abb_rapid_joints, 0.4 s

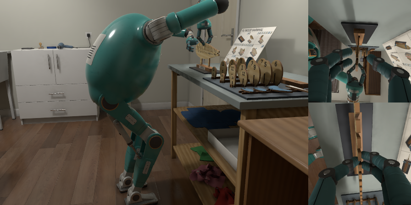R joints 138 46 -78 95 107 -95 92, 488 -12 971, 8 -3 -100, 97 -22 8, 0, tips 0 -8 144, 12 8 146, -12 8 146. L joints 106 79 -79 75 -19 81 -4, 546 203 926, -21 -86 -47, 97 -24 0, 28, tips 0 23 145, 12 -22 147, -12 -22 147. Torso joints 346. Base. Camera -442 -1494 1017, 35 90 -24, 93 -37 -1
T_ROB_R: MoveAbsJ [137.6,46.1,-78.5,94.6,107.2,-94.7,92.1], vmax, fine, tool0;
T_ROB_R: g_MoveTo 0.0;
T_ROB_R: Set_thumb [0.0,-8.3,144.2];
T_ROB_R: Set_index [11.5,8.4,145.9];
T_ROB_R: Set_middle [-11.5,8.2,145.8];
T_ROB_L: MoveAbsJ [105.8,79.0,-79.4,75.2,-19.0,80.9,-3.8], vmax, fine, tool0;
T_ROB_L: g_MoveTo 28.0;
T_ROB_L: Set_thumb [0.0,23.1,145.4];
T_ROB_L: Set_index [11.5,-22.0,146.6];
T_ROB_L: Set_middle [-11.5,-22.0,146.6];
Set_torso [345.9];
Set_base [0.0,0.0,0.0];

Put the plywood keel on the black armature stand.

T_ROB_R: MoveAbsJ [137.1,45.9,-78.7,94.7,106.6,-94.5,91.7], vmax, fine, tool0;
T_ROB_R: Set_thumb [0.0,10.4,134.3];
T_ROB_R: Set_index [11.5,-6.9,138.8];
T_ROB_R: Set_middle [-11.5,-6.9,138.8];
T_ROB_L: g_MoveTo 28.1;
T_ROB_L: Set_thumb [0.0,23.2,145.6];
T_ROB_L: Set_index [11.5,-22.1,146.1];
T_ROB_L: Set_middle [-11.5,-22.1,146.1];
